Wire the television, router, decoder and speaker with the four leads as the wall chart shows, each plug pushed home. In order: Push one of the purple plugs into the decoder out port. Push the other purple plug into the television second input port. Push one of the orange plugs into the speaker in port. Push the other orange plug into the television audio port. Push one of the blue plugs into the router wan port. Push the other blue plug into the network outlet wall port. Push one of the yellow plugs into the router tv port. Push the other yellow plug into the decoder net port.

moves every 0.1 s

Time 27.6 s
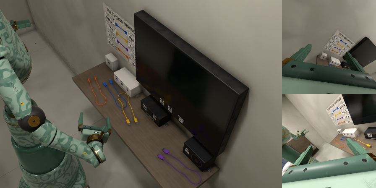C549 R450760446487511599592538508110e408701400 L343742602591506540540462416110e267671585

hold
R501499501
R505495506500498498500
R512489515499494496500
R519482524499490493500e520492504
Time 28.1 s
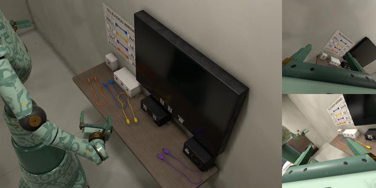C549 R452758449484512598593536511110e410701400 L343742602591506540540462416110e267671585

R524475532498487490500e527487505
R526468538497485488500e532483506
R526462542496483486500e535479507
R523459542495482485500e537474506
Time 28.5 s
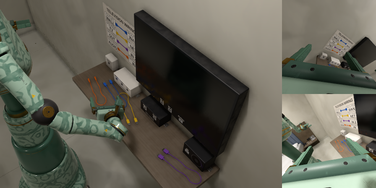C549 R462746464466519592593521530110e422694403 L343742602591506540540462416110e267671585

R519457539494482484500e537470504
R514458534493483484500e535466502
R508460528492484485500e532463501
R503464520491486486500e528461498
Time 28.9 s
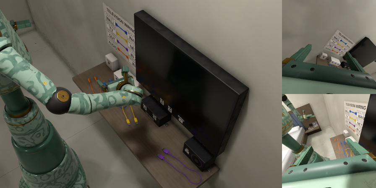C549 R469729479451537579586505551110e437680404 L343742603591506540540462416110e267671585

R500469513491488488500e523462497
R497475506491491490500e518464495
R496480501492493492500e513468494
R495485497493495493500e510471493
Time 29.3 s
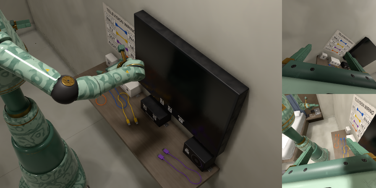C549 R468718483447554565578500563110e444665402 L343742603591506540540462416110e267671585

R495489495494496495500e506476493
R496492495496498497500e504482495
R497495497497499499500e502489497
R498498498e501496499
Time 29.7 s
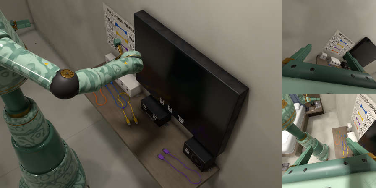C549 R466714481448561560576500565110e446657400 L343742602591506540540462416110e267671585

Re501497500
hold
hold
hold
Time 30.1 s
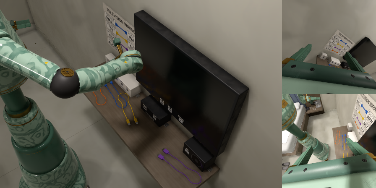C549 R466714481448561559575500566110e447657400 L343742603591506540540462416110e267671585

B500499500
B501494501
B503486503
B505478505
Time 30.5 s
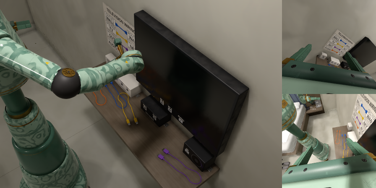C549 R468714480448562559575500566110e448657398 L344742600591506541540462417110e268671583

B506471506
B508464507
B509458509
B511453510
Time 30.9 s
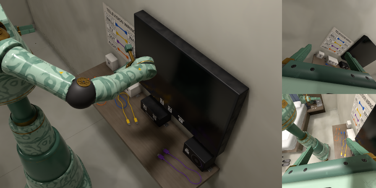C549 R479714470446561558574500568110e460657390 L353742588590506543542462418110e276671570

B511449511
B512446512
B513443512
B513441512
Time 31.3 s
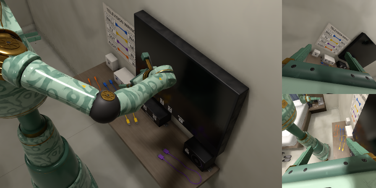C549 R495714457444561556571500570110e478657377 L365742571589506546545462419110e288671551

B513441512
B513443512
B513445512
B511448511
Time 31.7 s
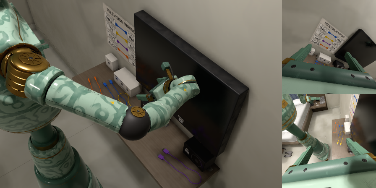C549 R512714444442561554569500573110e498657363 L378742553587506549548462421110e302671531

B510452510
B509457509
B508463508
B507469507
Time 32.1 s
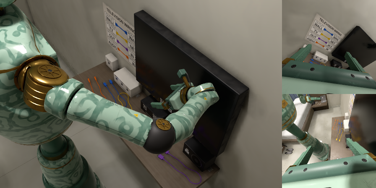C549 R525715435441561553567500574110e514657353 L388742541586506551550462422110e313671516

R498499502500500499500 B505476505
B504484503
R498499501 B502493501
hold
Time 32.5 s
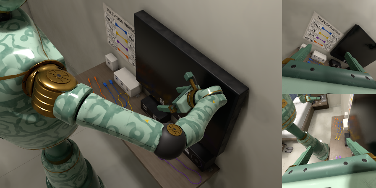C549 R530715432441562552566500575110e520657349 L392742537585506552550462422110e318671510

hold
hold
R500502499 L500502499
R501506498e499508500 L501504498e500506499
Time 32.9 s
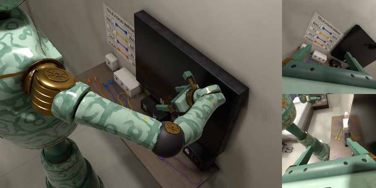C549 R529715433441562552566500575110e520657350 L391742537585506552550462422110e318671510

R501509499e499513499 L501508499e499509500
R500512500e499516499 L500512500e499513500
R499514501e499518499 L499516501e499516500
R499518501e499521500 L499518501e500519499
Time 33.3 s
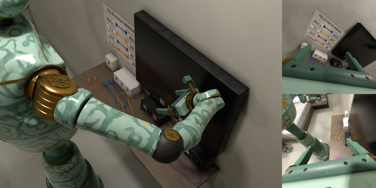C549 R529721433441562552566500575110e520663349 L391748538585506552550462422110e318677510

R500522500e499523500 L500521500e500521498
R501524499e499524501 L501524499e501524497
R500525499e499525501 L500525500e501525497
R500522500e499523500 L499522500e500522499
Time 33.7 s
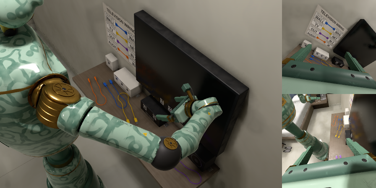C549 R529731433441562552566500575110e519673350 L392758538585506552550462422110e318686509

R500520501e500522500 L499521500e499520500
R499522500e500523499 L500522500e500522500
R500522499e500524499 L500522500e500522500
R500522499e500524499 L500521499e500521500
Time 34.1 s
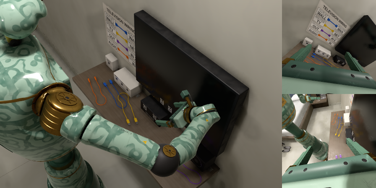C549 R529740433441562552566500575110e519683349 L391767538585506552550462422110e318695509

R500521500e500523500 L500521499e500521500
R500522500e500523500 L500522500e500522499
R500521500e500523500 L500521500e500521500
R500522500e500523500 L500522500e500521500
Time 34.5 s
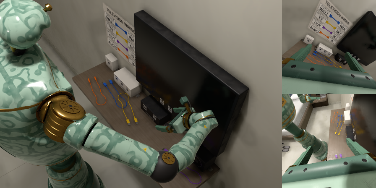C549 R529749433441562552566500575110e519692349 L392776537585506552550462422110e318704509

R500521500e500522499 L500521500e500521500
R500520500e500522499 L500520500e500521500
R500519500e500522499 L499520500e500520501
R499522500e500523500 L500522500e501522500
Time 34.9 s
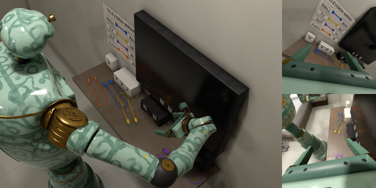C549 R529758433441562552566500575110e519701349 L391785537585506552550462422110e318713509

R499523500e500522500 L500522500e501522500
R500522500e501522500 L500521500e500521500
R500520500e501522499 L499521500e500520501
R500522500e500524499 L500522500e500522500
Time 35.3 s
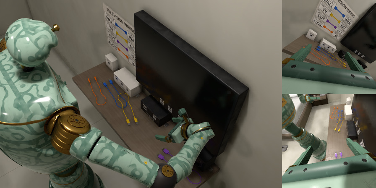C549 R529767433441562552566500575110e519711349 L391794538585506552550462422110e318722509

R500522500e500523499 L500522500e501521500
R500522500e501522500 L500521500e501521500
R500520500e501521499 L500520500e501520501
R500520499e501522499 L500520499e500520501
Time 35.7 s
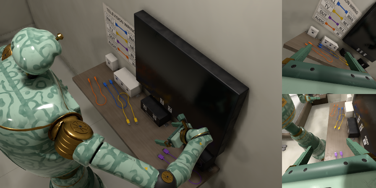C549 R529776433441562552566500575110e520720349 L392803537585506552550462422110e319731509

R500521499e501523499 L500521500e501521501
R500521500e501523499 L500521500e501520501
R500522500e501523499 L500522500e501521500
R500522500e501523499 L500522500e501521500
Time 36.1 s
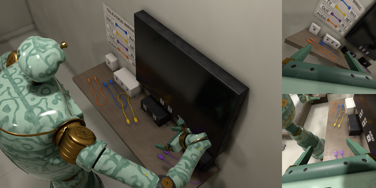C549 R529785433441562552566500575110e520730348 L392812537585506552550462422110e319740509

R500522500e501523499 L500522500e501521500
R499522500e502522499 L500521500e501521501
R499523500e502523499 L499523500e501521501
R500523500e502524499 L499523500e502522501
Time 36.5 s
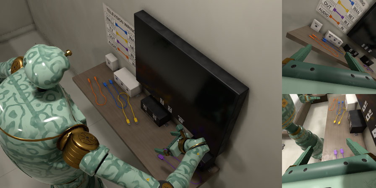C549 R529795433441562552566500575110e521739348 L391822538585506552550462422110e320749509

R500522500e501524499 L500523499e502521501
R500521500e501523499 L500521499e502520501
R500520499e502522499 L500520500e501519501
R500520499e502522498 L500521500e501520501
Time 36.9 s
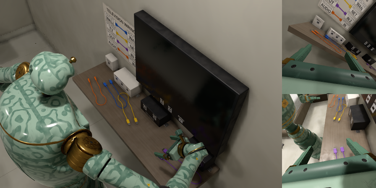C549 R529803433441562552566500575110e521749347 L392831537585506552550462422110e321758510

R500521500e502523498 L500522500e502521501
R499521500e502523499 L500521500e502520501
R500519500e502521498 L500518500e501518502
R500515500e502520497 L500515500e501515503
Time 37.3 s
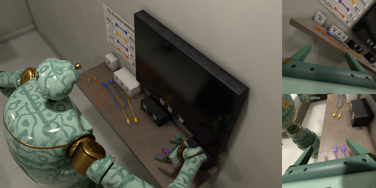C549 R529812433441562552566500575110e522758346 L392839537585506552550462422110e322766510

R500511500e502516498 L500512500e501511503
R500507500e501511499 L500508500e501508501
R500504500 L499504500
hold
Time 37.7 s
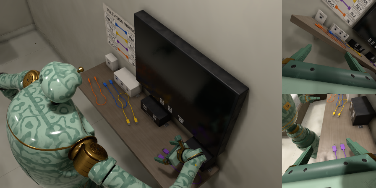C549 R529814433441562552566500575110e522763346 L391842538585506552550462422110e322770511

hold
R499501500
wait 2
R499508504500500500477
R499518509500500500460
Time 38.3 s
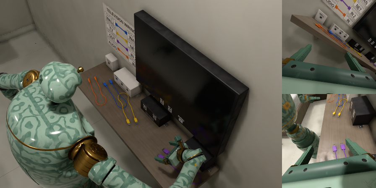C549 R529815433441562552566500575089e522763346 L391842537585506552550462422110e322770511

R498527512500499500474
R498529512500499500484
R498525508
R499519504
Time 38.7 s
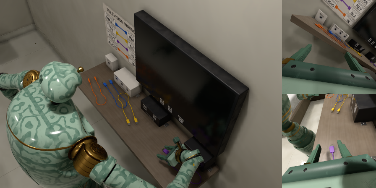C549 R528826438440561552565500576054e523769352 L392842538585506552550462422110e322770511

R500511501
hold
hold
hold
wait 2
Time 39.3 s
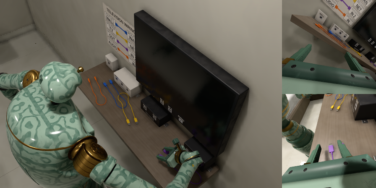C549 R528829438441562552566500575054e522771353 L391842538585506552550462422110e322770511

R500507500500500500491
R500515501500500500483
R499522501500501500500
R499523501500501500496
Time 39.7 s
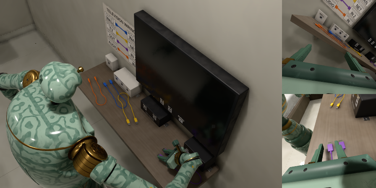C549 R528834438441562552566500575037e522773355 L391842538585506552550462422110e322770511

R499519501
R500513501
R500507500
hold
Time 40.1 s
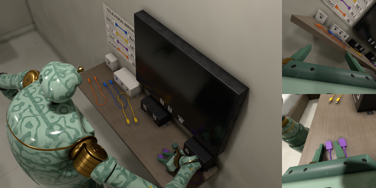C549 R528840439441561552566500575033e521776358 L391842538585506552550462422110e322770511

hold
R500501499
R500502499
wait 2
R500502500500500499467
R500501500
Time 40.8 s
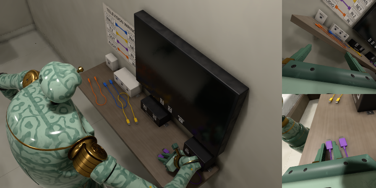C549 R528840438441561552566500575019e521776357 L391842537585506552550462422110e322770511

hold
L501500500
hold
hold
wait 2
